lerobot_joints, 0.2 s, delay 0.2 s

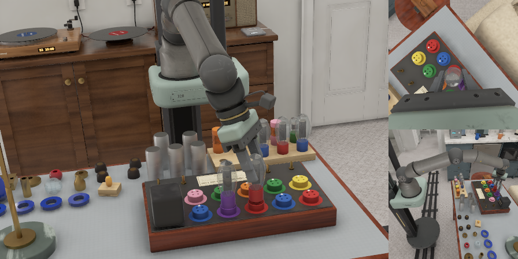R joints 7 64 17 46 2 59 -56, 791 59 141, 19 28 -94, 82 -57 0, 42. Torso joints 511. Base. Camera 1767 -186 675, -91 11 -39, 15 99 -7
{"j1.pos": 6.6, "j2.pos": 64.5, "j3.pos": 16.8, "j4.pos": 46.1, "j5.pos": 1.7, "j6.pos": 59.1, "j7.pos": -56.5, "grip.pos": 38, "t1.pos": 510.5, "forward.pos": 0.0, "left.pos": 0.0, "turn_left.pos": 0.0}

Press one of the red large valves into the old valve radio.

{"j1.pos": 6.5, "j2.pos": 66.6, "j3.pos": 16.7, "j4.pos": 45.6, "j5.pos": 1.6, "j6.pos": 57.8, "j7.pos": -56.8, "grip.pos": 29, "t1.pos": 509.6, "forward.pos": 0.0, "left.pos": 0.2, "turn_left.pos": 0.0}
